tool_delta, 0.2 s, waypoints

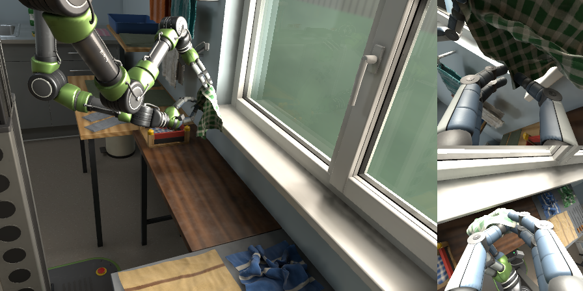R -1 425 1264, 62 74 -26, 8 -39 -92, 0, tips 0 -2 144, 12 5 146, -12 3 147. L -44 538 1316, 70 -32 64, 45 89 -5, 10, tips 0 15 145, 12 -12 147, -12 -12 147. Base. Camera 822, 5 48 88, 99 -10 0

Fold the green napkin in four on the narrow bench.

R500500500500500500500t500529479i500475485m500473483 L501499500500500500490t500494500i500508500m500509500 B500500500
